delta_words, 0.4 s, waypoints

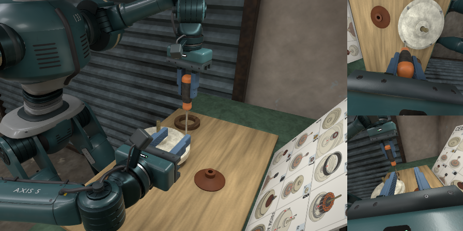R 3 296 433, 50 0 86, 86 0 -50, 44. L 39 281 633, -1 100 1, -80 -1 60, 29. Base. Camera 1318, 0 49 87, 100 0 0

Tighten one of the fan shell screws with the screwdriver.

R right 0 L right 2 down 3 cw 55 close 29
